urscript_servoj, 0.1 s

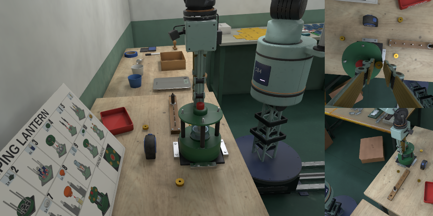R joints -29 40 97 0 43 51, 736 396 179, 0 0 -100, -38 -93 0, 31. Torso joints 233. Base. Camera 1049 998 525, -26 -83 -49, -94 33 -6
servoj([-0.5103, 0.7002, 1.6852, 0.0031, 0.7522, 0.8970])
rq_move(210)
set_torso([0.233])
set_base([0.000, 0.000, 0.0000])

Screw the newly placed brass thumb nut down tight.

servoj([-0.5098, 0.7005, 1.6844, 0.0047, 0.7537, 0.5289])
